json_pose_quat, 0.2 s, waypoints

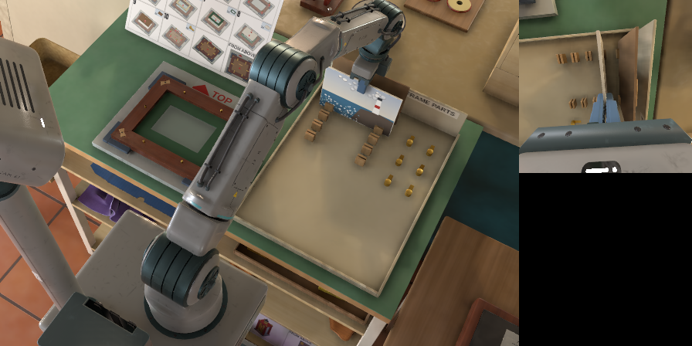R 711 -85 141, 0 0 -100, 100 -1 0, 3. Base. Camera -280 -302 1319, 47 23 -85, 49 -87 4
{"arm": {"position": [0.711, -0.085, 0.141], "rotation": [0.001, 0.711, 0.703, 0.002], "gripper": 0.003}, "base": [0.000, 0.000, 0.000]}

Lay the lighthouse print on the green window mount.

{"arm": {"position": [0.710, -0.084, 0.199], "rotation": [0.002, 0.711, 0.703, 0.003], "gripper": 0.000}}
